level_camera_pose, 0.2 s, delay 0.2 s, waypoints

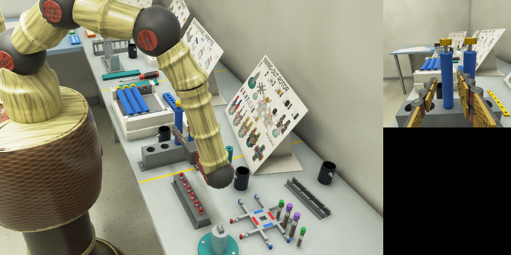R -8 721 984, -37 14 92, 93 0 37, 41. Base. Camera 886, 2 59 81, 100 -3 0
R498680496463514592593500537041 B500500500

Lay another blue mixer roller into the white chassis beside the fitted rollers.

R495681504463514592593500537041 B500499500
